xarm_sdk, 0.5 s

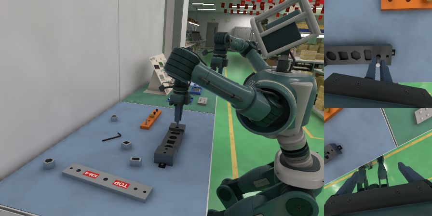R 319 -150 227, 0 0 -100, 0 -100 0, 110. L 393 126 86, 0 0 -100, 1 -100 0, 13. Base. Camera 13 987 458, 45 -83 -33, -87 -49 5
right.set_servo_cartesian([318.9, -150.3, 227.1, -180.0, 0.0, 0.0])
right.set_gripper_position(850)
left.set_servo_cartesian([393.1, 125.9, 86.1, -180.0, -0.2, 0.5])
left.set_gripper_position(97)
base.move(0.0, 0.0, 0.0)

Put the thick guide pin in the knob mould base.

left.set_servo_cartesian([395.1, 123.9, 79.1, -180.0, -0.3, 0.5])
left.set_gripper_position(3)
base.move(-0.2, -0.1, 0.0)
